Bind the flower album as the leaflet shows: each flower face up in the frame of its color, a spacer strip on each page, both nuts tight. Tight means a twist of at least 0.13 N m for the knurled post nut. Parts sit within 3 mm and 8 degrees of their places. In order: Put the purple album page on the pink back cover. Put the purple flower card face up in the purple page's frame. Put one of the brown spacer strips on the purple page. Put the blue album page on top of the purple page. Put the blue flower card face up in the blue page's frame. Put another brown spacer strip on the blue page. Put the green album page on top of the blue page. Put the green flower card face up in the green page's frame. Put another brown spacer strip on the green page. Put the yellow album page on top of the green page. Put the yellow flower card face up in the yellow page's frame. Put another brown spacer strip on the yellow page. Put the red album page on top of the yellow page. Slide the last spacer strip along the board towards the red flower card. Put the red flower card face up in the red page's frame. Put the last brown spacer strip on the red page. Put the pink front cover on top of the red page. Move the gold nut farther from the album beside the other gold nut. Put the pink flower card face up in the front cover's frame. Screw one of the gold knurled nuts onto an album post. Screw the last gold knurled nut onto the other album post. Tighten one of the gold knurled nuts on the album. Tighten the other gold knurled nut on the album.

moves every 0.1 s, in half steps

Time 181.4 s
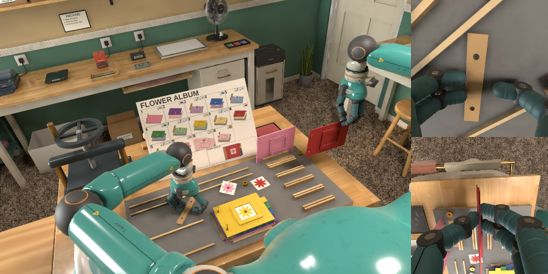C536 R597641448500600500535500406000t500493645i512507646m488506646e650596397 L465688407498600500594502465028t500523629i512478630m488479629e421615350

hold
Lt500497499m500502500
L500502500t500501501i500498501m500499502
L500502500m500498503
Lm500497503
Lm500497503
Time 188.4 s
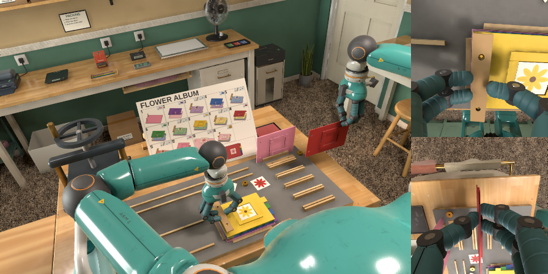C536 R597641448500600500535500406000t500493645i512507646m488506646e650596397 L492677391503600500594497534014t500516629i512485631m488485631e426608355

L499512502
L500516500
L500518500
L500518500
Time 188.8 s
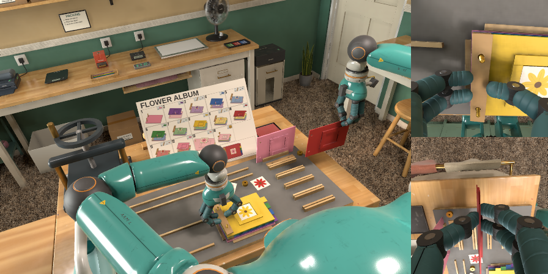C536 R597641448500600500535500406000t500493645i512507646m488506646e650596397 L492680391503600500594497534014t500516629i512485631m488485631e426610355

L500512500
hold
hold
hold
R488500493494504501500 Lt500499499m500501499
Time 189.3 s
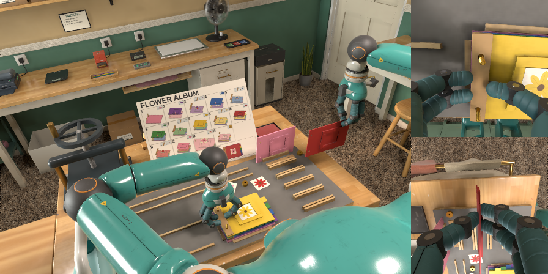C536 R597641448500600500535500406000t500493645i512507646m488506646e650596397 L492681391503600500594497534014t500516629i512485631m488485631e426611355

R474498484491508504500 L500502500t500499500i500501500m500501500
R455498474482516506500 Lt500502500i500498500m500498500
R441498466476520509500 L500500500t500503500i500497500m500497500
R433498464472522511500 L500498500t500505500i500495500m500495500
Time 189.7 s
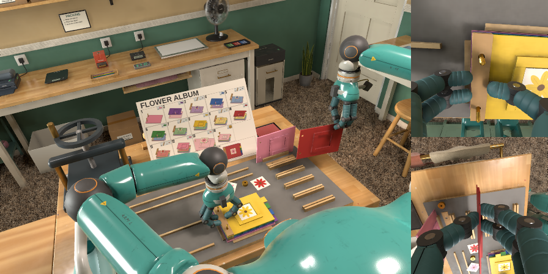C536 R590640444497600491526492404000t500493645i512507646m488506646e646597401 L492681391503600500594497534015t500517629i512484631m488484631e426611355

R433498461470524510500 L500494500t500512502i500488500m500488500
R431498460470524507500 L500486500t500516504i500481505m500481505
R431498460471522506500 L500476500t500518511i500480514m500480514
R431498460469522504500 L498460499501498498500t500524515i500477514m500477514
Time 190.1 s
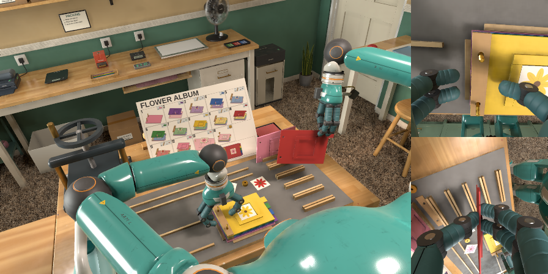C536 R573640434487594469509470405000t500493645i512507646m488506646e639599407 L492678391503600500594497534050t500533634i512466637m488466637e426610355

R433498461469522504500e469506521 L498446496505494496500t500526511i500473509m500473509
R433498461469522504500e470506519 L494440494511486493500t500528506i500476504m500476504
R431498460467520503500e467510520 L494444491517478492500t500522502i500478502m500479502
R431500460467520501500 L491446492518474490500
